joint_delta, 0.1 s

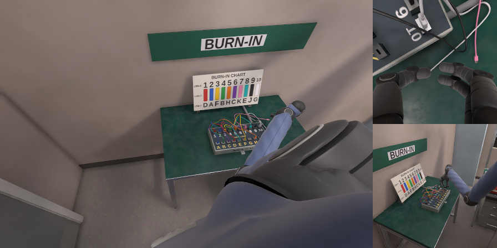R joints 13 16 72 83 18 -99 -32, 362 -931 35, 18 -1 -98, 51 -86 10, 16, tips 0 -20 159, 15 18 160, -15 18 160. Torso joints 943. Base. Head -35 50. Camera 118 -55 954, 52 -36 -77, -57 -82 0

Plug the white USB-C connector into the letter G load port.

R499497500494500514501500t500500500i500500500m500500500 B500500500 E501500
